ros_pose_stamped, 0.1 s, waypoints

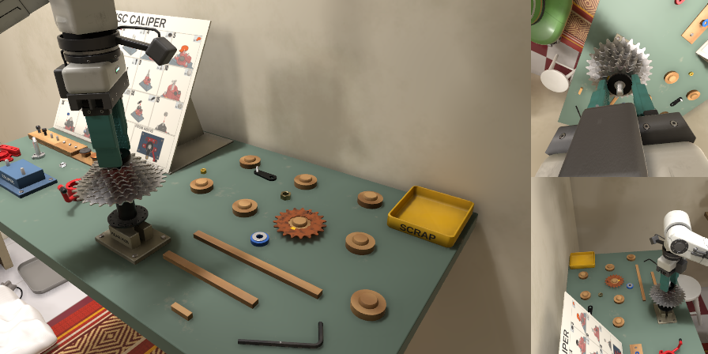R 581 205 153, 0 0 -100, 66 76 0, 39. Base. Camera 363 -317 395, 60 63 -48, 71 -70 -2
pose: {position: {x: 0.5806, y: 0.2052, z: 0.1532}, orientation: {x: 0.350, y: 0.937, z: -0.001, w: 0.002}}
gripper: {position: 0.0391}
base: {forward: 0.0000, left: 0.0000, turn_left: 0.000}

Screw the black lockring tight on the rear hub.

pose: {position: {x: 0.5807, y: 0.2053, z: 0.1522}, orientation: {x: 0.497, y: 0.867, z: -0.001, w: 0.001}}
gripper: {position: 0.0292}
base: {forward: 0.0000, left: 0.0001, turn_left: 0.000}
